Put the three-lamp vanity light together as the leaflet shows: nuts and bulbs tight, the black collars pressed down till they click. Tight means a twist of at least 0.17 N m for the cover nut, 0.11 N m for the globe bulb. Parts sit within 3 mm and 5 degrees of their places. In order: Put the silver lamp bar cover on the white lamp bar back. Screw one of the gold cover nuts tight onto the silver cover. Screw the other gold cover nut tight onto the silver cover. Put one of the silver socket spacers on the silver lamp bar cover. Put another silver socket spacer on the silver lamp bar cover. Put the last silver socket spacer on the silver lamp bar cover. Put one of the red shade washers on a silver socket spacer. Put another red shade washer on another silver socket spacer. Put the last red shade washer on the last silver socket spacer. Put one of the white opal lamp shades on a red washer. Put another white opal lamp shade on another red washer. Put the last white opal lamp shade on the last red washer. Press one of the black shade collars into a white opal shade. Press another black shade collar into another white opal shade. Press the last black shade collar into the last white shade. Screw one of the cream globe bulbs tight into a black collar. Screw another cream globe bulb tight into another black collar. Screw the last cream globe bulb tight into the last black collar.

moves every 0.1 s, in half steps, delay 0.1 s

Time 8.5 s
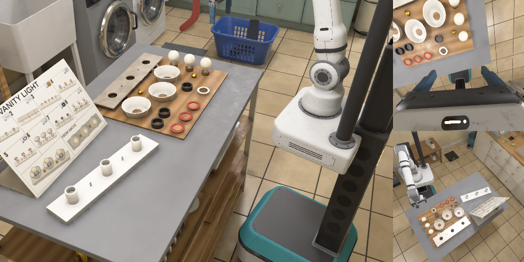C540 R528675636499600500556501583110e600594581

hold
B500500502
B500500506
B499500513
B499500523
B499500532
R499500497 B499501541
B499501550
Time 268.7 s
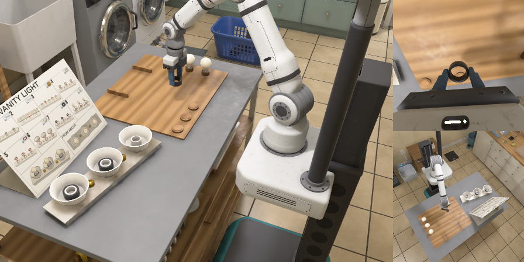C540 R481726591500600500547500588049e536607548

R456500396499506502500
R456498396498506499500
R456498396498504499500
R458500396500504500500
R457500394499506502500
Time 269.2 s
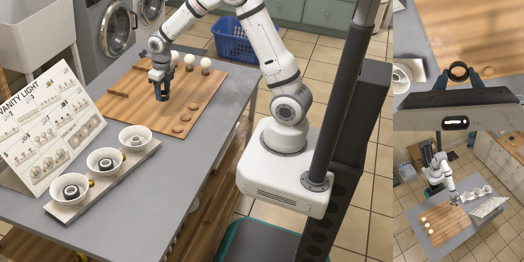C540 R470726565500600500551500586049e531605535

R456500396499506502500
R456498396
R456500396498504499500
R458500396498506499500
R459504399499506502500
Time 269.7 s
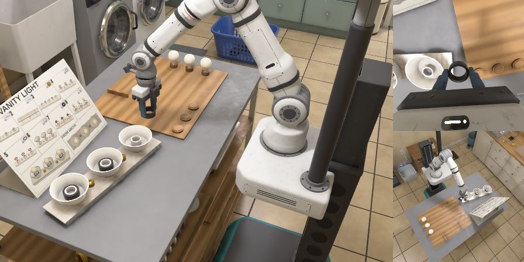C540 R459726538500600500555500584049e526606524

R462506403499506502500
R467510419
R475518440498504499500
R486524469
R494526489
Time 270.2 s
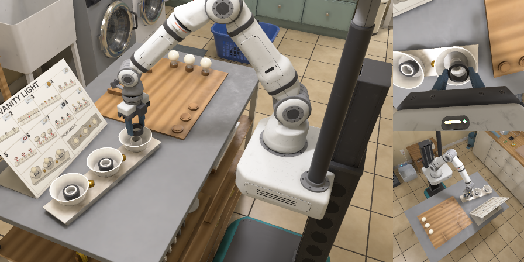C540 R451731520500600500558500582049e520609516

R499518497
hold
hold
hold
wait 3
R502502501
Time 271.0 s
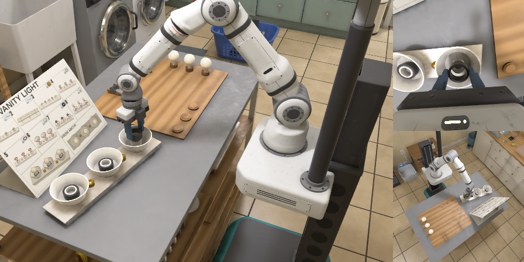C540 R451732520500600499558500582049e519610516

R502508501
R500512500
R500512500
R500512500
R500512500
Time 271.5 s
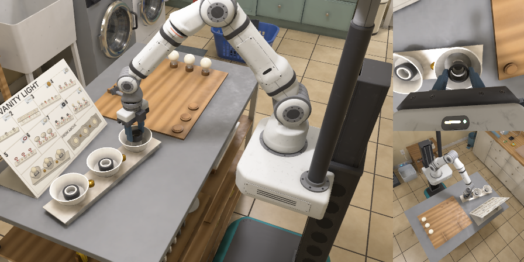C540 R451735520500600499558500582049e517612516

R500512500
R500512500
R502512501
R502512501
R502512501
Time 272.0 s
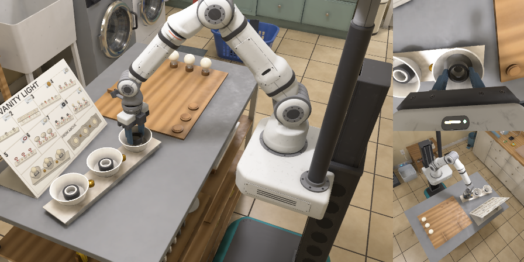C540 R451738520500600499558501582049e516613516

R502512501
R502512501
R502512501
hold
R500500500
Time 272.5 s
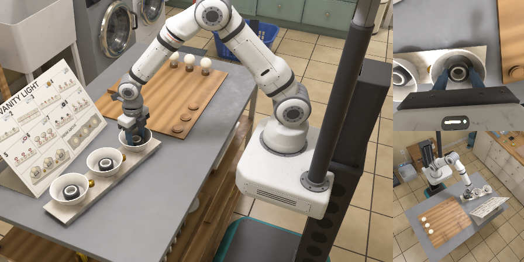C540 R451740520500600499558500582049e514614516

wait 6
R502504501
R502508501
R502512501
R502516501
R502520501
R502524501
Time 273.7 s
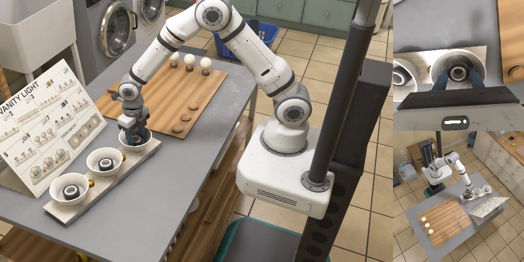C540 R451741520500600499558501582049e514614516

hold
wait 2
R502516501
R502510501
R502502501
R502498501
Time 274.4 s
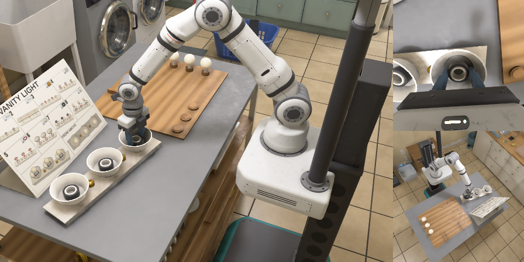C540 R451741520500600499558501582049e514614516

R502496501
R502496501500500500510
hold
hold
hold
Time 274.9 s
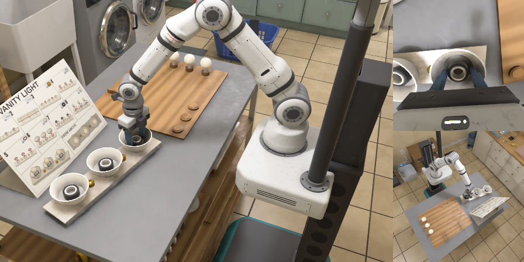C540 R452740520499600499558501582059e515614516

hold
hold
R500484500
R500466500500500500503
R500444500500494500500
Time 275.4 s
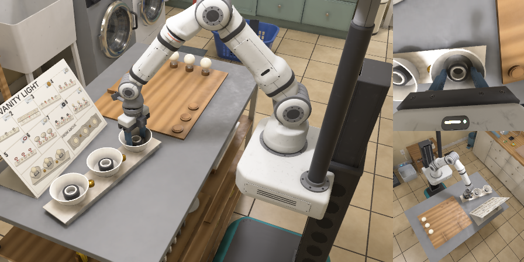C540 R451737520500600499558501582060e516612516

R502436501500488500500
R505444509500482500500
R510460520501478498500
R520474542501472498500
R529482562500466500500
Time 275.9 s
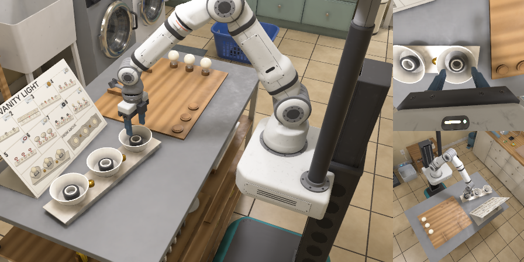C540 R453725524500600500543500590062e524607518

R537490577500462500500
R541494583500460500500
R541498587501460498500
R542498590500462500500
R545500589500462500500
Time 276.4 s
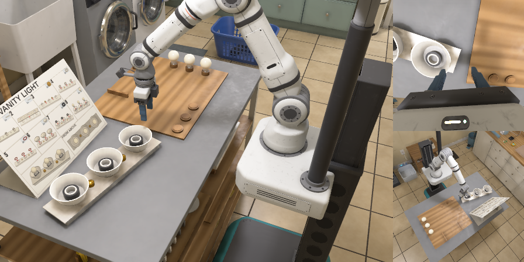C540 R463724545500600499510501599062e530604526

R545500589502460501500
R543500588503460499500
R542498590501460498500
R542498590501460498500
R544500591500460500500
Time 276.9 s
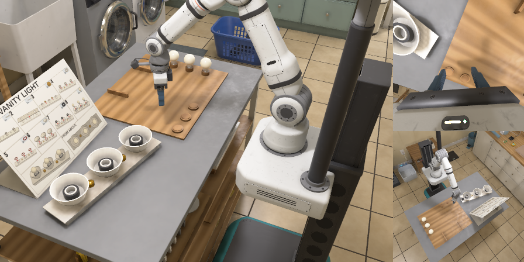C540 R473723566500600499479501598062e535603536

R545500589502460501500
R542500590502460501500
R542500590501460498500
R543500588501462498500
R545500589501462498500
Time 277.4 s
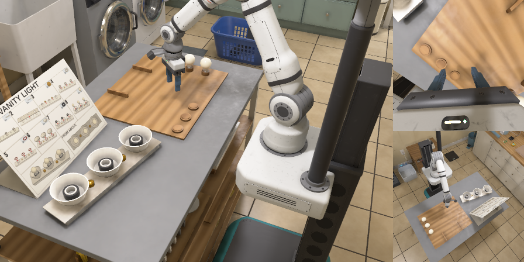C540 R485724591500600499443500582062e539605546

R545500589502460501500
R542500590502460501500
R542500590500460500500
R542500590500460500500
R545500589500460500500
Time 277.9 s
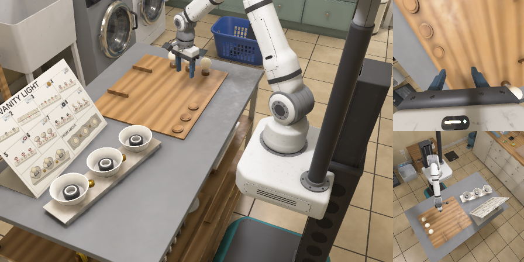C540 R495723611500600500420500561062e543608558

R545500589503462499500
R543500588503462499500
R543500588500460500500
R543500588500460500500
R541502587500460500500
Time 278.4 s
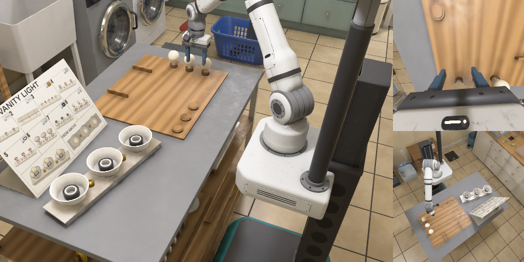C540 R506724634500600499404500529062e547615570

R539506582500462500500
R535512572500464500500
R529518560502468501500
R519520540502474501500
R510520520500482500500
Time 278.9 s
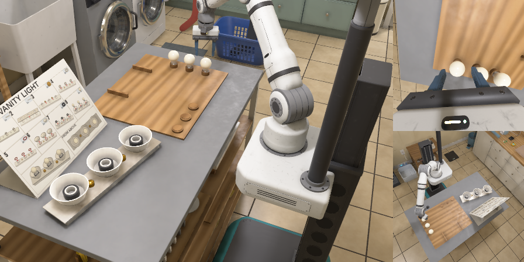C540 R515726653499600500400499498062e549623580

R503512508
hold
R501500498503500499500
R501500498
hold
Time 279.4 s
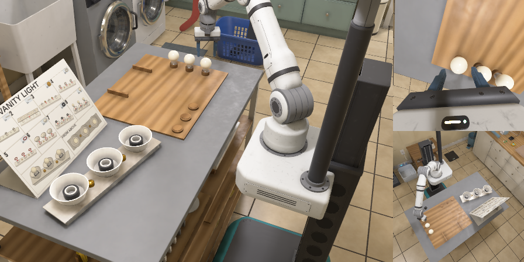C540 R515729654500600500400500492062e549624581

hold
hold
R498510499
R497524501
R497536501
R500540500
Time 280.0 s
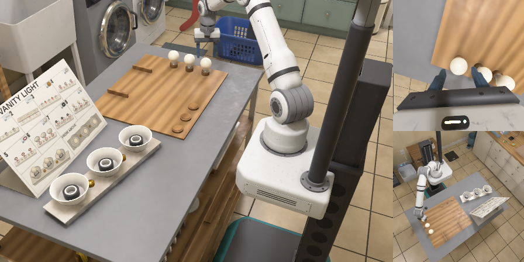C540 R515733654500600500400500492062e548626583

R501542498
R501542498
R499540502
R500534500
R500520500
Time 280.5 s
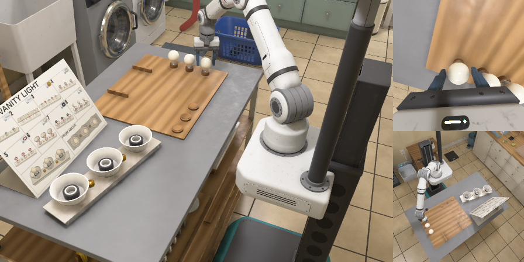C540 R515742654500600500400500492062e547631586

hold
hold
R500500500500500500480
hold
hold
hold
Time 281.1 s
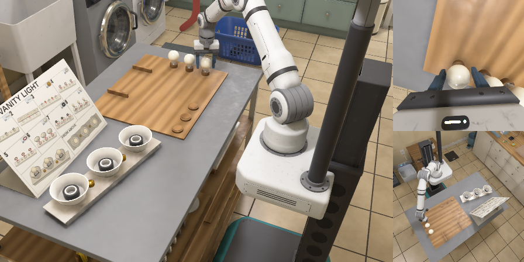C540 R515744654500600500400500492054e547631586

hold
hold
R501498498500500500492
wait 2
R500500500
hold
R500496500
R502482501
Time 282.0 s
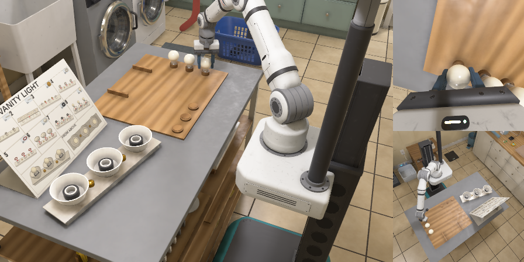C540 R515744654500600500400500492049e547631586

R502462501
R500436500
R500416500
R500410500
R500420500500498500500
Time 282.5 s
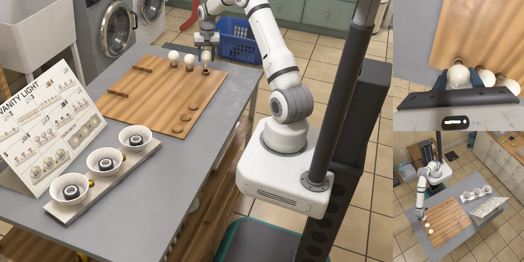C540 R515728654500600501400500492049e549624581

R496446494500496500500
R491468482500492500500
R477484459498488499500
R463490437498486499500
R453494416500482500500
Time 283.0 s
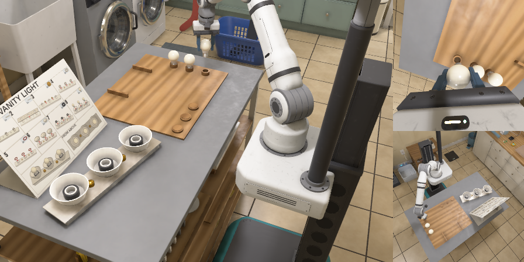C540 R512719649500600500401500486049e549618574

R446496402499478502500
R444498397499476502500
R443498396500478500500
R443500396500478500500
R443500396498478499500
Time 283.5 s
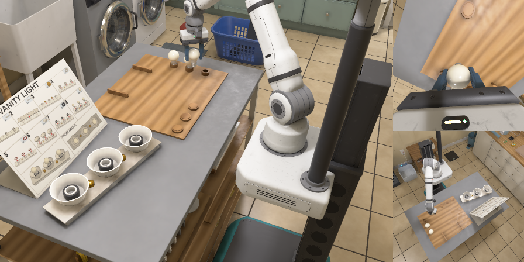C540 R498719624500600501405500468049e544609560

R444498397497478501500
R443498396497478501500
R443498396499478502500
R443500396500478500500
R444500397500478500500
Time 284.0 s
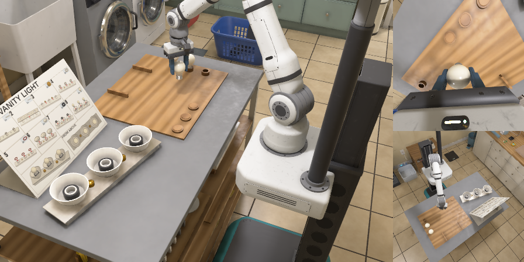C540 R482719595500600500415500448049e539605547

R443500396500476500500
R443498396499476502500
R443500394497478501500
R444500397498478499500
R444498397498478499500
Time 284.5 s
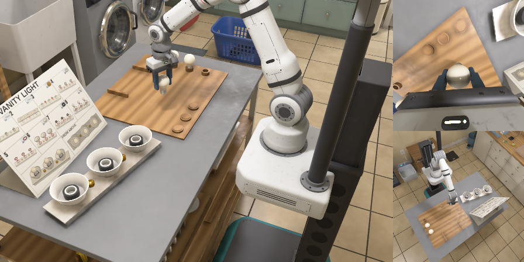C540 R469719571500600500425500433049e534604535

R443498396499478502500
R443500396499478502500
R443500396500478500500
R443500396498478499500
R443500396497478501500
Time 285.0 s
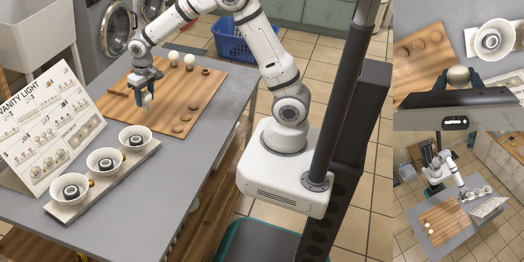C540 R454719544500600500440500420049e526606525

R444500397499478502500
R444498397499478502500
R444500397500476500500
R443500396500476500500
R443500396500478500500
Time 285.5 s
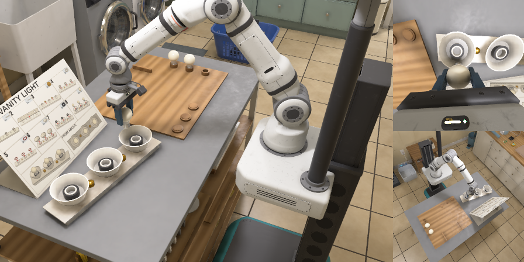C540 R440719518500600500458500409049e517611514

R443500396497478501500
R444500397497478501500
R444500397499478502500
R444498397500478500500
R444500397500478500500
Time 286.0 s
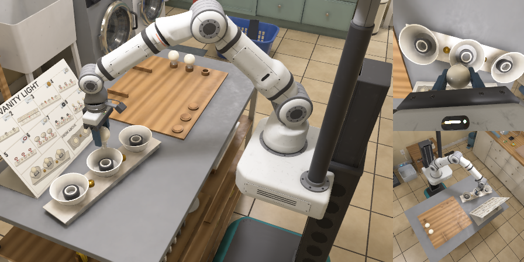C540 R424719489500600500478500402049e507621501

R444500397500478500500
R444504397499478502500
R447506400497478501500
R454514414497478501500
R464522435499482502500
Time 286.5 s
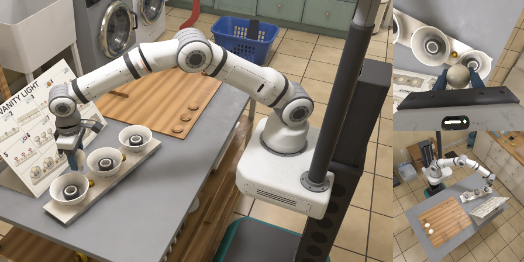C540 R410720464500600499498499400049e497639489

R479528464500488500500
R492528485500494500500
R498520499
hold
hold
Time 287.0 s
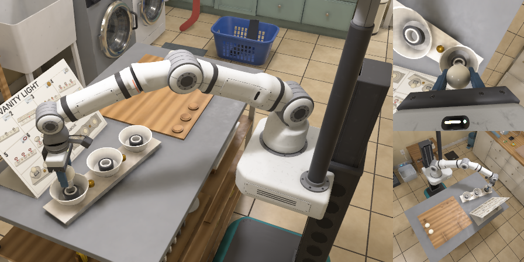C540 R407726459500600500504500400049e494646486

hold
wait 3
R501502498
R501506498
R502510496
R501512498
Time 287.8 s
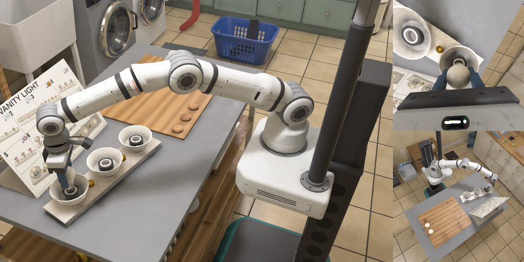C540 R408727458500600500504500400049e494646486

R501512498
R502512501
R502510501
R500510500
R498510499
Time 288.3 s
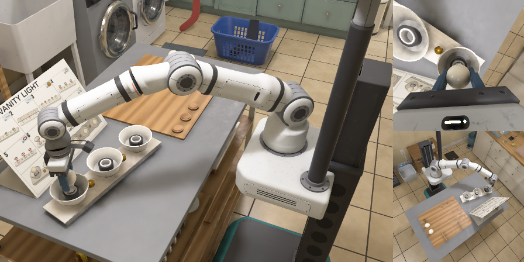C540 R408730458500600500504500400049e493647485

R500510500
hold
R500502500
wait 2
R500502500500546500500
R500502500500592500500
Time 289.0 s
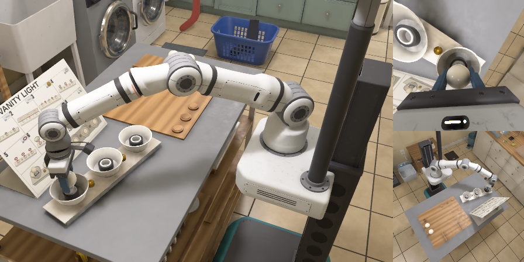C540 R408731458500600500493500400049e493648485

R500502500500614500500
R500502500500616500500
R500502500500616500500
R500502500500618500500
R500502500500618500500
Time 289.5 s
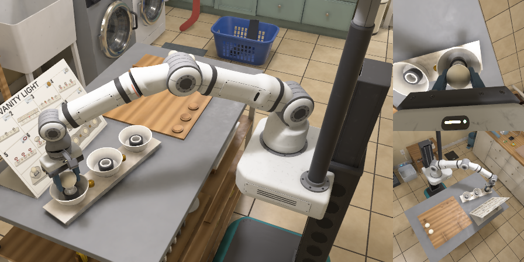C540 R408731458500600499417500445049e493648485

R500502500500618500500
R498502499500616500500
R498502499500616500500
R498502499502616501500
R498502499502618501500
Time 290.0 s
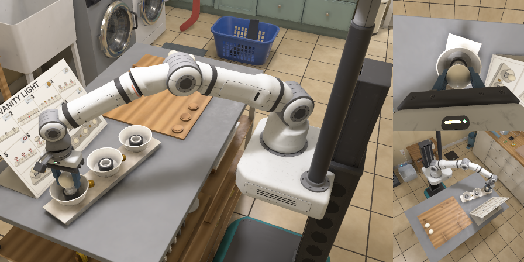C540 R408731458500600499415500552049e493648485

R498502499500618500500
R498502499499616502500
R498502499499616502500
R498502499500616500500
R498502499500618500500
